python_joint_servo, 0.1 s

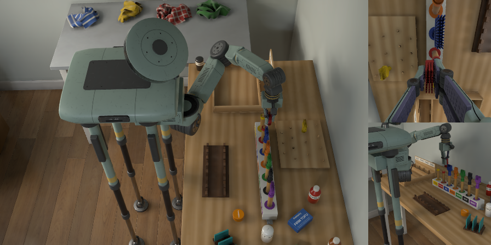R joints -64 109 61 116 60 106 30, 596 5 217, 1 0 -100, -100 0 -1, 13. Torso joints 616. Base. Camera 363 -1213 1680, -8 63 -77, 100 3 -7
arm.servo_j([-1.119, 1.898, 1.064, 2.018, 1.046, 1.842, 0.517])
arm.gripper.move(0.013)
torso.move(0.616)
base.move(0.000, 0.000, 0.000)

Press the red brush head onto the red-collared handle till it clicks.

arm.servo_j([-1.154, 1.881, 1.051, 2.069, 1.030, 1.841, 0.501])
arm.gripper.move(0.007)
